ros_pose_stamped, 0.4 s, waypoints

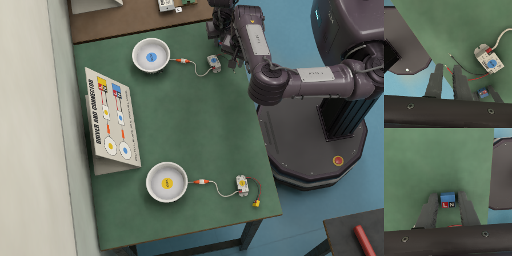R 396 -184 12, 0 0 -100, -100 -1 0, 29. L 369 -52 88, 1 0 -100, 83 -56 1, 14. Base. Camera 646 777 1735, -5 -35 -93, -98 18 -2
right_pose: {position: {x: 0.3961, y: -0.1839, z: 0.0121}, orientation: {x: 0.711, y: -0.703, z: 0.002, w: 0.001}}
right_gripper: {position: 0.0291}
left_pose: {position: {x: 0.3693, y: -0.0521, z: 0.0880}, orientation: {x: 0.885, y: 0.466, z: 0.002, w: 0.002}}
left_gripper: {position: 0.0139}
base: {forward: 0.0000, left: 0.0000, turn_left: 0.000}

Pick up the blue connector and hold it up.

right_pose: {position: {x: 0.3966, y: -0.1837, z: 0.0152}, orientation: {x: 0.713, y: -0.701, z: 0.000, w: -0.003}}
right_gripper: {position: 0.0000}
left_pose: {position: {x: 0.3694, y: -0.0522, z: 0.0876}, orientation: {x: 0.885, y: 0.466, z: 0.002, w: 0.002}}
base: {forward: -0.0002, left: -0.0001, turn_left: 0.000}
